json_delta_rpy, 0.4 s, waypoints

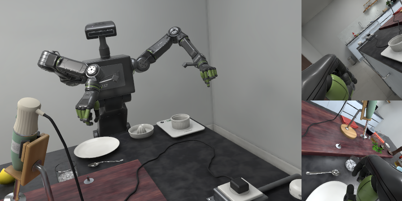R 644 -201 145, 7 -2 -100, 78 -63 7, 10, tips 17 29 106, 18 65 107, 6 43 75, -10 40 66, -22 39 60. L 448 466 146, 49 -11 -87, -84 21 -50, 0, tips 21 -44 80, 17 -47 124, 6 -44 74, -10 -40 66, -22 -39 60. Camera 1649 -285 502, -91 31 -28, 35 93 -12

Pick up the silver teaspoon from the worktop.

{"right": {"position": {"x": 49.3, "y": 6.7, "z": -81.9}, "rotation": {"roll": -11.9, "pitch": -0.2, "yaw": 25.2}, "grip": 0.10, "thumb": {"thumb_x": 0.0, "thumb_y": -0.1, "thumb_z": 0.0}, "index": {"index_x": -0.2, "index_y": 0.8, "index_z": 0.2}, "middle": {"middle_x": 0.0, "middle_y": 0.0, "middle_z": 0.1}, "ring": {"ring_x": 0.0, "ring_y": 0.0, "ring_z": -0.4}, "little": {"little_x": 0.2, "little_y": 0.0, "little_z": 0.1}}, "left": {"position": {"x": 0.0, "y": 0.1, "z": 0.0}, "thumb": {"thumb_x": 0.2, "thumb_y": -0.4, "thumb_z": 0.5}, "index": {"index_x": -0.8, "index_y": -0.7, "index_z": 0.3}, "middle": {"middle_x": 0.0, "middle_y": 0.2, "middle_z": 0.2}, "ring": {"ring_x": 0.0, "ring_y": 0.0, "ring_z": -0.1}, "little": {"little_x": 0.0, "little_y": 0.0, "little_z": -0.1}}}
